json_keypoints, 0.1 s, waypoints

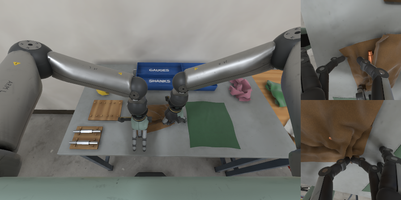R 437 -113 16, -1 1 -100, 38 -92 -1, 0, tips 0 -10 143, 23 77 145, 0 7 143, -23 77 145. L 389 46 37, 1 0 -100, 100 -5 1, 29, tips 0 24 145, 23 -103 129, 0 -22 147, -23 -102 129. Base. Head 0 54. Camera 128 0 665, 58 0 -81, 0 -100 0
{"right": {"points": [438.4, -114.1, 136.4, 433.1, -103.5, 16.5, 440.7, -122.0, 16.2], "thumb": [0.0, -9.9, 142.9], "index": [23.0, 77.3, 145.0], "middle": [0.0, 6.9, 143.3], "ring": [-23.0, 77.5, 144.8]}, "left": {"points": [388.4, 46.3, 157.1, 413.3, 44.6, 37.2, 364.8, 47.0, 36.9], "thumb": [0.0, 23.9, 144.8], "index": [23.0, -102.9, 128.9], "middle": [0.0, -22.3, 146.6], "ring": [-23.0, -102.5, 128.9]}, "base": [0.0, 0.0, 0.000], "head": [-0.001, 0.949]}

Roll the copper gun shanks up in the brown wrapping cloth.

{"right": {"points": [437.9, -114.8, 134.2, 433.1, -103.7, 14.4, 440.5, -122.3, 14.0], "thumb": [0.0, -0.7, 138.4], "index": [23.0, 78.0, 145.1], "middle": [0.0, -7.8, 136.6], "ring": [-23.0, 78.2, 144.9]}, "left": {"points": [392.4, 47.2, 152.7, 419.0, 51.2, 32.8, 366.9, 42.7, 32.6], "thumb": [0.0, 26.2, 144.8], "index": [23.0, -102.4, 129.1], "middle": [0.0, -24.1, 146.6], "ring": [-23.0, -101.9, 129.6]}, "base": [-0.7, 0.0, 0.000], "head": [-0.003, 0.949]}
